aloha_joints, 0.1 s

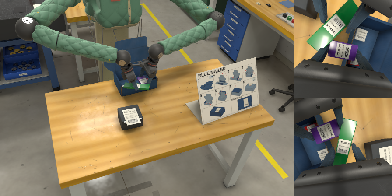R joints 90 46 -106 113 87 -56 -19, 716 -111 128, 7 32 -94, 99 -10 4, 53. L joints 75 33 -89 109 81 -70 -12, 683 -42 118, -3 -31 -95, -100 -3 4, 84. Torso joints 707. Base. Camera 1864 -550 1177, -67 30 -68, 38 92 4
[1.314, 0.568, -1.561, 1.906, 1.421, -1.215, -0.209, 0.76, 1.562, 0.805, -1.847, 1.966, 1.512, -0.979, -0.324, 0.48, 0.707, 0.000, 0.000, 0.000]

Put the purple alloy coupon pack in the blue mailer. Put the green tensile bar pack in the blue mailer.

[1.311, 0.566, -1.550, 1.900, 1.406, -1.184, -0.248, 0.71, 1.548, 0.791, -1.840, 1.954, 1.595, -0.991, -0.458, 0.32, 0.707, 0.000, 0.000, 0.000]
